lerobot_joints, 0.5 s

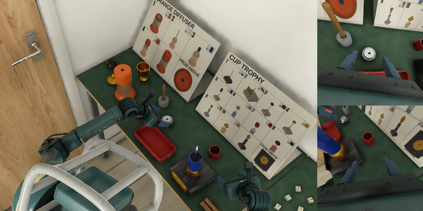R joints 29 30 -29 101 -122 66 -23, 534 -107 837, 43 60 -68, 81 -58 0, 71. L joints 33 39 -30 91 -132 60 0, 603 252 821, 61 -27 -74, -41 -91 0, 72. Torso joints 346. Base. Camera -76 -254 2021, 48 37 -80, 61 -79 0
{"right_j1.pos": 28.7, "right_j2.pos": 29.9, "right_j3.pos": -29.2, "right_j4.pos": 100.6, "right_j5.pos": -121.9, "right_j6.pos": 66.1, "right_j7.pos": -22.6, "right_grip.pos": 65, "left_j1.pos": 32.8, "left_j2.pos": 38.8, "left_j3.pos": -29.8, "left_j4.pos": 90.8, "left_j5.pos": -131.8, "left_j6.pos": 60.5, "left_j7.pos": -0.3, "left_grip.pos": 65, "t1.pos": 346.2, "forward.pos": 0.0, "left.pos": 0.0, "turn_left.pos": 0.0}

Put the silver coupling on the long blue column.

{"right_j1.pos": 28.7, "right_j2.pos": 29.9, "right_j3.pos": -29.2, "right_j4.pos": 100.6, "right_j5.pos": -121.9, "right_j6.pos": 66.1, "right_j7.pos": -22.6, "right_grip.pos": 65, "left_j1.pos": 34.8, "left_j2.pos": 33.8, "left_j3.pos": -32.2, "left_j4.pos": 80.9, "left_j5.pos": -133.2, "left_j6.pos": 55.2, "left_j7.pos": -4.1, "left_grip.pos": 65, "t1.pos": 346.2, "forward.pos": -0.1, "left.pos": 0.2, "turn_left.pos": 0.0}
